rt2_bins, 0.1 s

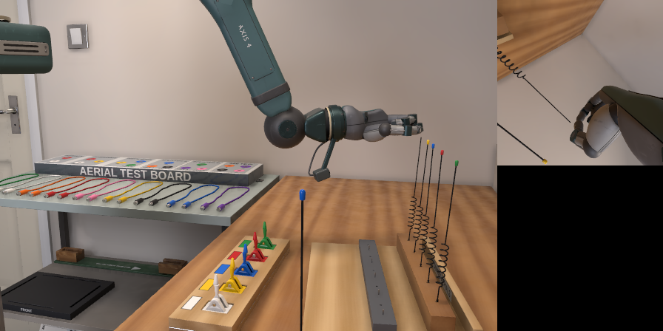R 358 -696 243, -20 -98 4, 98 -19 5, 0, tips 18 38 106, 19 52 108, 6 44 71. Base. Camera -522 -756 342, 90 40 -19, 40 -92 -1

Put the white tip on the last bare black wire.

0 128 128 128 127 128 127 255 128 128 128 128 128 128 128 128 128 128 128 128
